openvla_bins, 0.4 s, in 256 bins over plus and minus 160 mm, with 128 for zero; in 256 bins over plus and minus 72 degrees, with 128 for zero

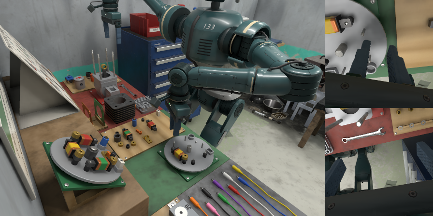R -241 -338 987, -6 84 54, -62 -46 64, 110. L 42 76 721, -6 84 54, -29 -53 80, 27. Base. Camera 525, 5 -84 -54

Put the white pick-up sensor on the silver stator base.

128 128 128 128 128 128 255 106 90 185 128 116 120 62 128 128 128
